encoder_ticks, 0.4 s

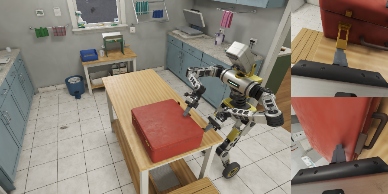R joints 97 8 -90 76 63 -69 -31, 598 55 1006, 63 17 -76, -73 -20 -65, 0. L joints 101 47 -124 130 17 -69 -74, 487 166 903, 83 -4 -55, -5 -100 0, 0. Torso joints 360. Base. Camera 1261 830 1818, -34 -76 -56, -91 42 -1
3152,2134,1023,2912,2764,1260,1693,0,3193,2586,636,3525,2238,1262,1209,0,360,0,0,2048

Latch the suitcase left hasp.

3145,2128,1020,2902,2766,1263,1689,0,3207,2600,644,3549,2221,1244,1210,0,360,0,0,2048
